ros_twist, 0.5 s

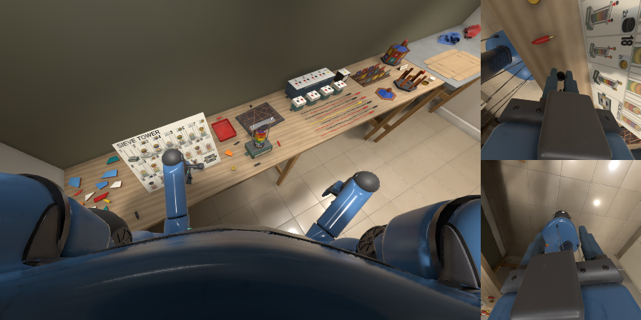R 316 -415 99, 0 0 -100, -65 -76 0, 69. L 385 279 82, 0 1 -100, 100 1 0, 17. Base. Camera 95 3 840, 48 2 -87, 5 -100 0

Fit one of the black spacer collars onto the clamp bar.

right_twist: {linear: {x: 0.000, y: 0.000, z: 0.000}, angular: {x: 0.00, y: 0.00, z: 0.00}}
right_gripper: {position: 0.069}
left_twist: {linear: {x: 0.135, y: -0.255, z: 0.008}, angular: {x: -0.01, y: 0.01, z: -0.74}}
left_gripper: {position: 0.000}
cmd_vel: {linear: {x: 0.000, y: 0.000}, angular: {z: 0.000}}
